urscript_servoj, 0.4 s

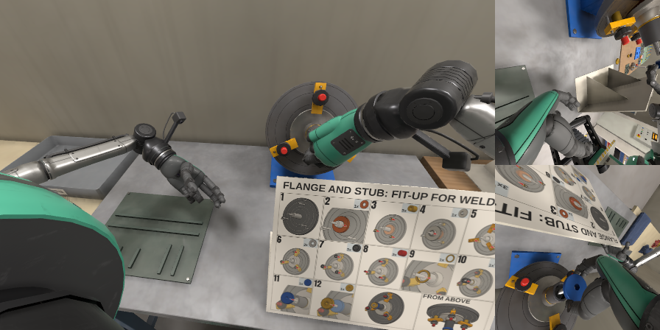R joints 73 26 -64 109 66 -72 -99, 493 69 271, 84 34 -43, -54 48 -69, 47, tips 15 16 124, 24 78 125, 6 79 125, -10 42 56, -22 42 51. L joints -6 74 -6 97 136 -83 41, 323 276 164, -48 -88 6, -46 31 83, 75, tips 15 -2 124, 23 -92 126, 6 -91 125, -10 -40 66, -22 -39 60. Torso joints 340. Base. Head 28 40. Camera 93 40 538, 65 36 -67, 47 -88 -2
servoj([1.2773, 0.4588, -1.1108, 1.8971, 1.1596, -1.2601, -1.7300]) # right
rq_move(129) # right
set_thumb([0.015, 0.016, 0.124]) # right
set_index([0.024, 0.078, 0.125]) # right
set_middle([0.006, 0.079, 0.125]) # right
set_ring([-0.010, 0.042, 0.056]) # right
set_little([-0.022, 0.042, 0.051]) # right
servoj([-0.1122, 1.2922, -0.1031, 1.6847, 2.3781, -1.4539, 0.7213]) # left
rq_move(57) # left
set_thumb([0.015, -0.002, 0.124]) # left
set_index([0.023, -0.092, 0.126]) # left
set_middle([0.006, -0.091, 0.125]) # left
set_ring([-0.010, -0.040, 0.066]) # left
set_little([-0.022, -0.039, 0.060]) # left
set_torso([0.340])
set_base([0.000, 0.000, 0.0000])
set_head([0.4899, 0.6996])

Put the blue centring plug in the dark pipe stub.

servoj([1.2780, 0.4512, -1.1183, 1.8847, 1.1498, -1.2580, -1.7315]) # right
rq_move(169) # right
set_thumb([0.017, 0.042, 0.118]) # right
set_index([0.023, 0.065, 0.123]) # right
set_middle([0.006, 0.065, 0.122]) # right
set_ring([-0.010, 0.042, 0.057]) # right
set_little([-0.021, 0.042, 0.051]) # right
servoj([-0.1063, 1.2891, -0.1073, 1.6820, 2.3754, -1.4559, 0.7224]) # left
rq_move(56) # left
set_index([0.023, -0.091, 0.126]) # left
set_middle([0.006, -0.092, 0.125]) # left
set_little([-0.021, -0.039, 0.059]) # left
set_base([0.000, 0.000, -0.0003])
